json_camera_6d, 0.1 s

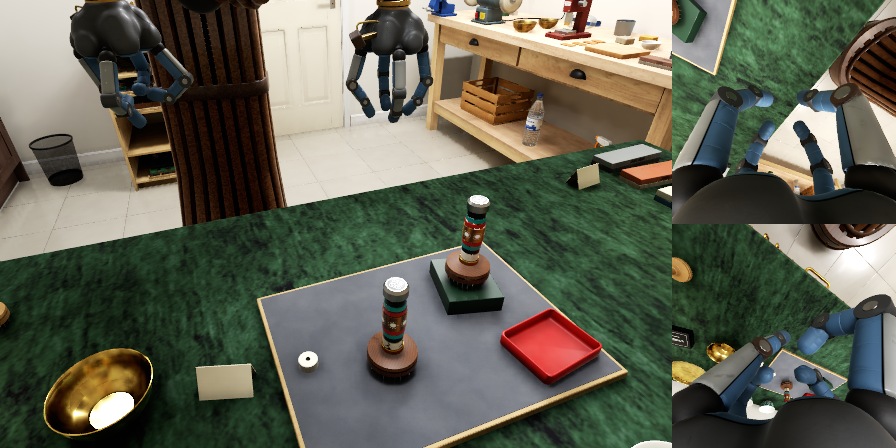R -337 -183 736, 3 83 55, 99 -9 7, 15, tips 0 0 179, 34 0 132, 0 34 132, -34 0 132. L 107 -232 852, 3 83 55, -99 9 -7, 54, tips 0 38 179, 35 0 179, 0 -35 179, -35 0 179. Base. Camera 527, -3 -83 -55
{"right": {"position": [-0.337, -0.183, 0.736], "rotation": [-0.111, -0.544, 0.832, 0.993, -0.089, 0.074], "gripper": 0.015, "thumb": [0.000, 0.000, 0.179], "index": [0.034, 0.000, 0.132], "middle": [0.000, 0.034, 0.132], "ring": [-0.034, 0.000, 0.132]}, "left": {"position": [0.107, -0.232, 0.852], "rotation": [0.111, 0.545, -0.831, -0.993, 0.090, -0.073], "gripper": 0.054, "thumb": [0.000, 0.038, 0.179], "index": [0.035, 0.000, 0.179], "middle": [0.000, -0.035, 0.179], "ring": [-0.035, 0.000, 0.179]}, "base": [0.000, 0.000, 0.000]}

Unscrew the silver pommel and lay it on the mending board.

{"right": {"position": [-0.337, -0.181, 0.735], "rotation": [-0.111, -0.544, 0.831, 0.993, -0.089, 0.074], "gripper": 0.015, "thumb": [0.000, 0.000, 0.178], "index": [0.035, 0.000, 0.132], "middle": [0.000, 0.034, 0.132], "ring": [-0.034, 0.000, 0.132]}, "left": {"position": [0.107, -0.231, 0.852], "rotation": [0.110, 0.545, -0.831, -0.993, 0.089, -0.073], "gripper": 0.033, "thumb": [0.000, 0.029, 0.175], "index": [0.017, 0.000, 0.172], "middle": [0.000, -0.017, 0.172], "ring": [-0.017, 0.000, 0.172]}, "base": [0.012, 0.025, -0.014]}
